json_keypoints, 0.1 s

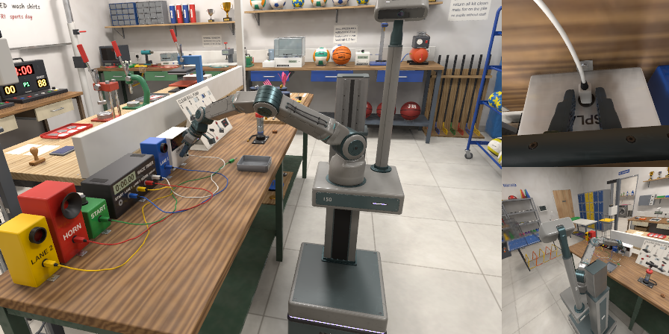R 59 -742 59, -1 -57 -82, 100 0 -1, 25. Base. Camera 1436 -22 618, -89 -25 -39, -26 97 -4
{"arm": {"points": [60.1, -673.7, 158.3, 36.5, -741.8, 59.7, 81.2, -741.8, 59.2]}, "base": [0.0, 0.0, 0.000]}

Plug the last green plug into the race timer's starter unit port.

{"arm": {"points": [60.3, -667.4, 166.0, 36.5, -735.6, 67.6, 81.2, -735.6, 67.0]}}
